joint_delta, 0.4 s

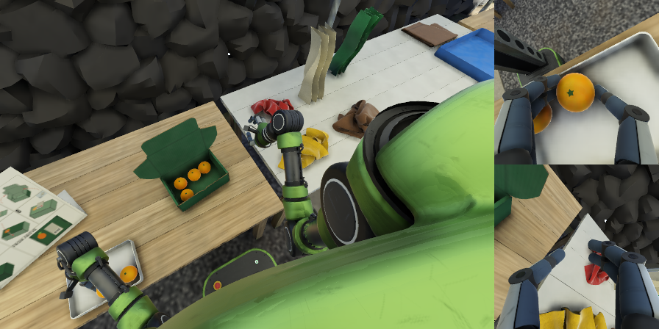R joints 21 -1 123 29 -106 18, 556 -305 1021, 83 -3 -56, 43 -60 67, 34, tips 0 -26 146, 12 25 146, -12 25 147. L joints 23 -7 103 -34 -88 -156, 307 417 832, -52 2 -85, 46 85 -27, 48, tips 0 32 145, 12 -32 147, -12 -33 147. Torso joints 680. Base. Head -29 60. Camera 91 -32 1669, 43 -24 -87, -48 -88 0

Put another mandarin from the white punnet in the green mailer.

R500500500500500500501t500500500i500500501m500500500 L497508555499446468484t500491498i500508498m500510498 B500500500
